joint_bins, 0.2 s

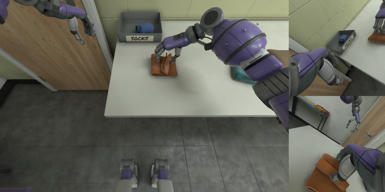R joints 85 34 -52 73 99 -71 -63, 571 -100 854, 1 18 -98, 9 98 18, 47, tips 15 16 124, 21 78 125, 4 78 125, -12 78 122. L joints 123 58 -97 94 83 -51 14, 602 243 953, 0 1 -100, -91 42 0, 42, tips 15 -18 124, 21 -76 125, 4 -76 125, -12 -76 122. Torso joints 391. Base. Head 0 62. Camera 163 0 1251, 47 0 -88, 0 -100 0

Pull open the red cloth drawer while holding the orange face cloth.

128 128 128 128 128 128 128 125 128 128 128 128 128 128 128 128 128 128 128 128 128 128 128 128 128 128 128 113 128 128 128 128 128 128 128 128 128 128 128 128 128 128 128 128 128 128
